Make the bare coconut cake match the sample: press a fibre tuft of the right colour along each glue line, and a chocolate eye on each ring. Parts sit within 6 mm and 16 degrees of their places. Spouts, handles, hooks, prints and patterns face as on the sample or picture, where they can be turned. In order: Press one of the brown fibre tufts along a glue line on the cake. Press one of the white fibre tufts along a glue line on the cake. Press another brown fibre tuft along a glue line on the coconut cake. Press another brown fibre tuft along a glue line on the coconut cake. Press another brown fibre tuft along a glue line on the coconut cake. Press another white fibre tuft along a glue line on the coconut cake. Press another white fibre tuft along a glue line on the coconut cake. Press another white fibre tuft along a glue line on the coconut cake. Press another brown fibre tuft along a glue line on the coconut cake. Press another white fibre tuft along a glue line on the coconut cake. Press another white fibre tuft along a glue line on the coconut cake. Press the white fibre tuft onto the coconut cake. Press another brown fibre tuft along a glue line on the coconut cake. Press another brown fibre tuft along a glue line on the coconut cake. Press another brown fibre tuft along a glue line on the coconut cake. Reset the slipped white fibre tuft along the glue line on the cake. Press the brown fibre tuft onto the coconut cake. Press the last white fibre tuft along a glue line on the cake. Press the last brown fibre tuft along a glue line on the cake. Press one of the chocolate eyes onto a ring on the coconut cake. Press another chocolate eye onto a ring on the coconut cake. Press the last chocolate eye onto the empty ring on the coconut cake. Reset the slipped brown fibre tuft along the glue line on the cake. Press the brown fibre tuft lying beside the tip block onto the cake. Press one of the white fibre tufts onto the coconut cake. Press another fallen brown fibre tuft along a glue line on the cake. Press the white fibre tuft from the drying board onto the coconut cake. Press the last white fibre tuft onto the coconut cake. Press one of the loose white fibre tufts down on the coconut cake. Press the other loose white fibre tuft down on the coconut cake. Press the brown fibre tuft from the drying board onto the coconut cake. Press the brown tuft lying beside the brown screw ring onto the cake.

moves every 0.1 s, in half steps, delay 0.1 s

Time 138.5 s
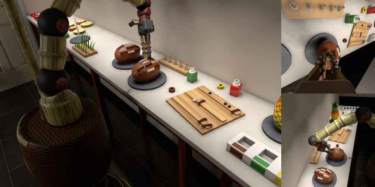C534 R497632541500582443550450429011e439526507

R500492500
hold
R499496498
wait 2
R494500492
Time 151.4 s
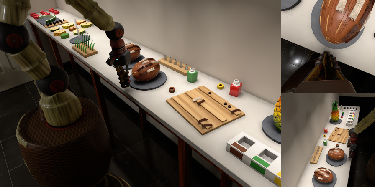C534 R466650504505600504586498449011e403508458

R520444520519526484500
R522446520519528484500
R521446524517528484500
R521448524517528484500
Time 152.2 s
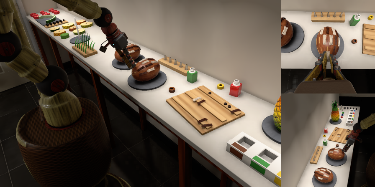C534 R477629515534592521559497419011e387507445

R514498510505506495500
R505500503503502497500
R499500498
hold
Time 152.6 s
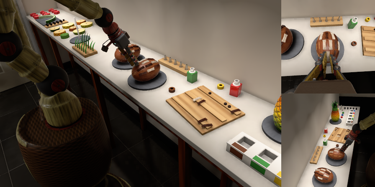C534 R479630517536590522556498417011e388508446

hold
hold
R502506501
R503514503498498499500
R503512503
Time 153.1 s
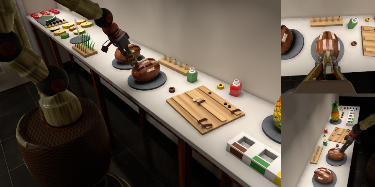C534 R479631518536591522557498418011e390508447

R502506501
R501500498
hold
hold
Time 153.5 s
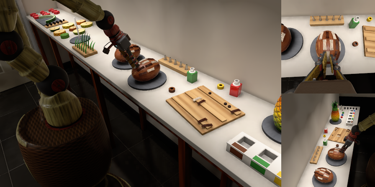C534 R480633518536591522557497418011e391508448

hold
R499500498
hold
hold
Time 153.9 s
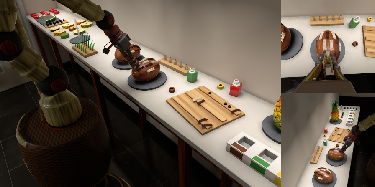C534 R480633518536591522557497418011e391508448

R501498498
hold
hold
R501500498
hold
hold
R499498498
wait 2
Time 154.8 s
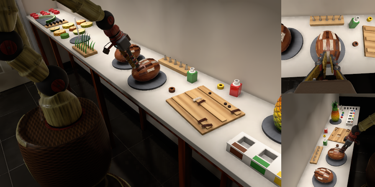C534 R480633518536591522557497418011e391508449

hold
R499496498
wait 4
R499498498500500500507
hold
hold
hold
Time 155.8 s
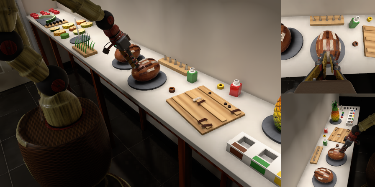C534 R479633518536591522557497418012e391508448

hold
hold
hold
hold
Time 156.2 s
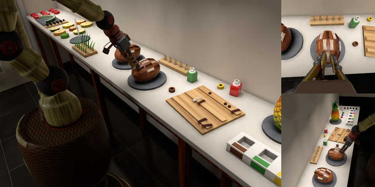C534 R479633518536591522557497418018e391508448

R501496496
hold
hold
R499498498
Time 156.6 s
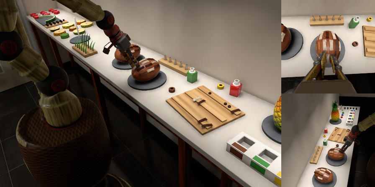C534 R480633518536591522557497418018e391508448

hold
hold
hold
hold
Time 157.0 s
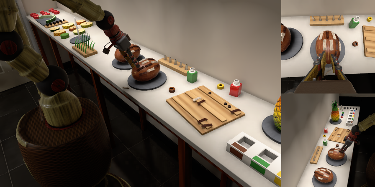C534 R480633518536591522557497418018e391508448

hold
R495486495
R492478492
R491480494
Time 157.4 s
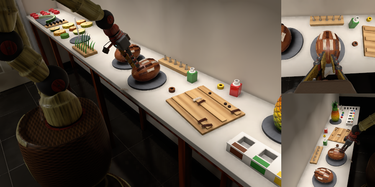C534 R479631518536591522557497418018e390508448

hold
hold
hold
hold
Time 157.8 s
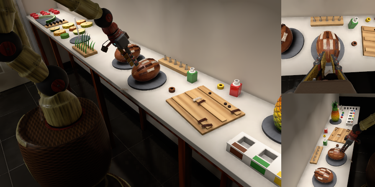C534 R479630518536591522557497418018e388508446

hold
R490492491501506502504
R481488487500514506500
R474496483499522510500
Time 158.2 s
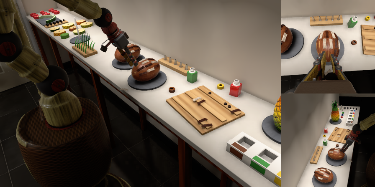C534 R477629516535591520553498415018e387508445

R472508480499528512500
R472518482500530515500
R474522483500532516500
R475524483500534516500
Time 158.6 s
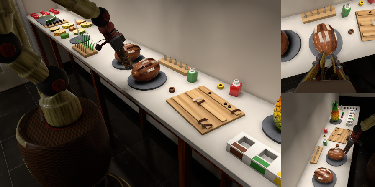C534 R471633513529595512533502405022e388508445

R479524486500534516500
R481524487500532516500
R483524487500532516500
R483526487500534516500
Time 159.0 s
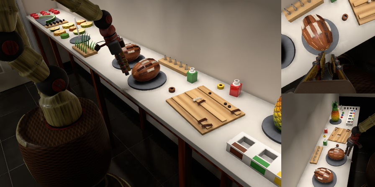C534 R466639510520598506507504400022e392508449

R485530488500534516500
R487532488500532516500
R487534488500532516500
R488534489498530514500
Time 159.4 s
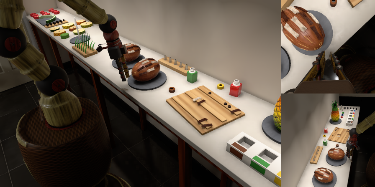C534 R463646508508600502481503402022e399508455

R490532491499528512500
R493528494499520510500
R495520495500514506500
R499510496501508502500
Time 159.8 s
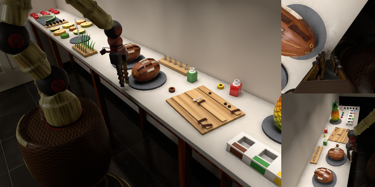C534 R462653507501600500466500406022e405509460

R499504498
R499500498
R499498498500500500500
hold
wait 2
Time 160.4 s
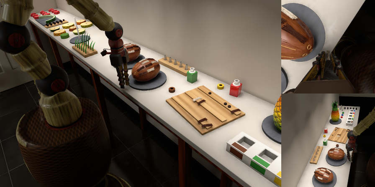C534 R462654507500600500464500407022e405509461

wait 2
R492502500500502500497
R487506501
R490504499
hold
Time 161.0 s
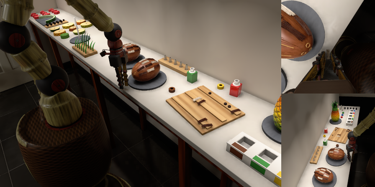C534 R460655508500600500463500407021e405509461

hold
R501498498
hold
hold
hold
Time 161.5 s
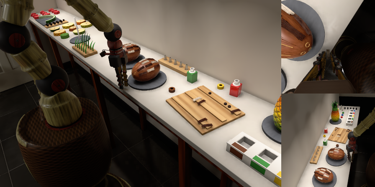C534 R460655508500600500463500407019e406509461

R499498498
R499500498
R499504498
R501504498
R501504498
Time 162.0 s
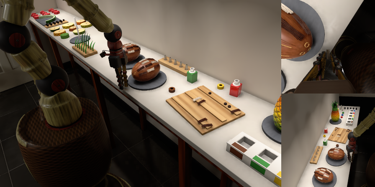C534 R460656508500600500463500407019e406510462

R499504498
R499502498
hold
hold
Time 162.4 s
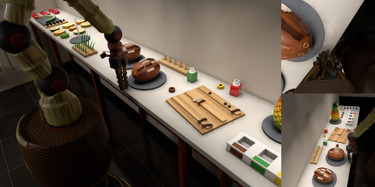C534 R460657508500600500463500407019e407510462

R499498498
R499500498
R499506498
R501510498
R501508498
hold
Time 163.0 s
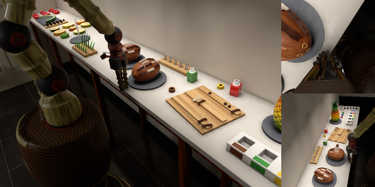C534 R460659508500600500463500407019e408510463

hold
R499498498500500500497
R499496498
hold
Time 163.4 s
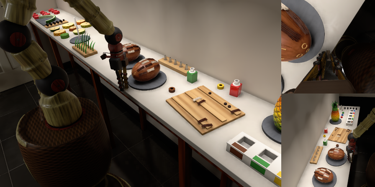C534 R460659508500600500463500407019e408510463

hold
hold
hold
R501496498500500500494
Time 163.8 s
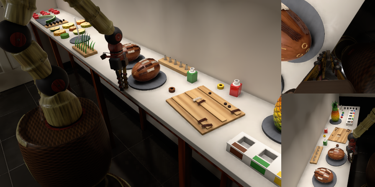C534 R460659508500600500463500407016e408510463

hold
hold
hold
R499492498500500500497
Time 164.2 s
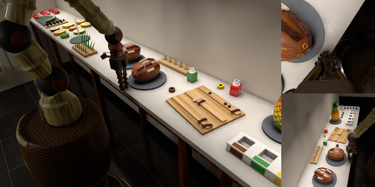C534 R460659508500600500463500407011e408510463

R499482498
R501472498501496498500
R502466499502488494500
R506464502501480490500
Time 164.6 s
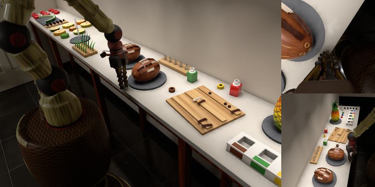C534 R461655508501600500466501406011e404509460

R509462504501474488500
R514460508501470488500
R517460506500468485500
R517462506500466484500
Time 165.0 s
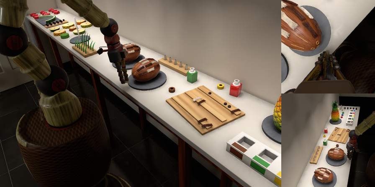C534 R463647510510599502486504401011e398508455

R514464508502466484500
R514466508502468484500
R517468506500468485500
R517468506500468485500
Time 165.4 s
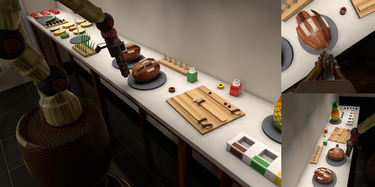C534 R467640512521598507512504401011e393507449

R519468507502466484500
R521468507502466484500
R523466508502468484500
R524468510500470484500
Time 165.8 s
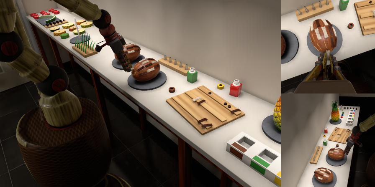C534 R471633514530595514537502407011e388507445

R526472511502472486500
R526482511501476488500
R523494508500484492500
R513502505502490494500
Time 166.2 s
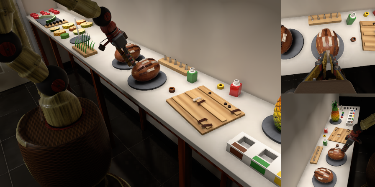C534 R477629517535591521554498416011e388507446

R506502502501494496500
R501500498
hold
hold
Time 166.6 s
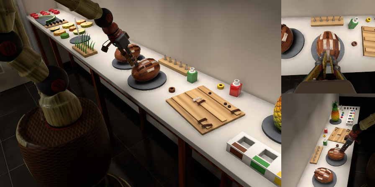C534 R478630518536591522557497418011e388507446

hold
R502506499
R506514500
R506514502
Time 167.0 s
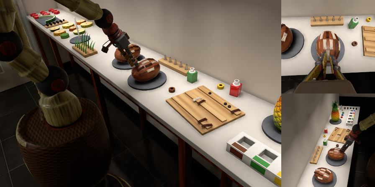C534 R479631518536591522557497418011e389507447

R504506501
hold
hold
R501498498500500500507
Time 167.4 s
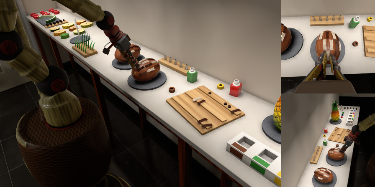C534 R480633518536591522557497418011e391507448

hold
hold
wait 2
R499498498
R497490497
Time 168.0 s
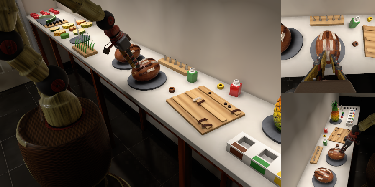C534 R480633518536591522557497418018e391507449

R497476495502498501500
R494472500504498501500
R484484512
R485498519501498502500
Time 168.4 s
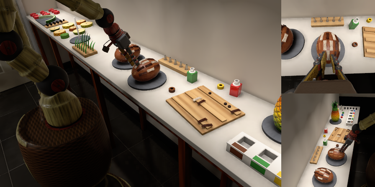C534 R479629519535590524558499419018e388507446

R497506512
R503510503
R502508499
R501504498
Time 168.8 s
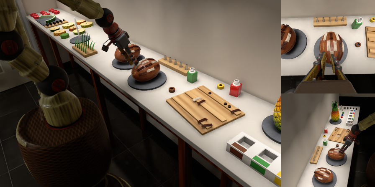C534 R478631521534591524559500419018e390507448

hold
hold
hold
hold
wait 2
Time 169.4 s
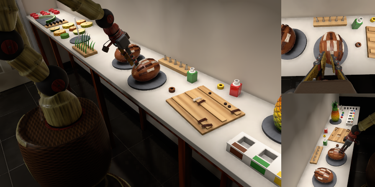C534 R478631521535591525559500419018e391507448

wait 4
R501502498
hold
hold
hold
R497498497
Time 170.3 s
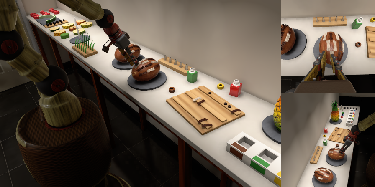C534 R478631521535591524559500419018e391507449

R495492497
R491484494
R492476490
R500474477500502500500
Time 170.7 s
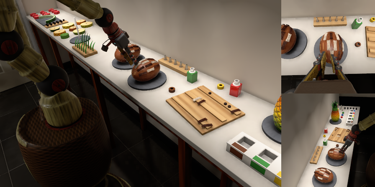C534 R477629521534591524559500419018e389507446

R512476462499502502504
R529486444497502503500
R543494429495504505500
R556500422494504507500
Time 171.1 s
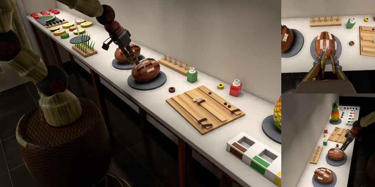C534 R483626510532592522557500418018e386507447

R561506417494504509500
R562510413492506508500
R562510413492506508500
R563512415492506508500
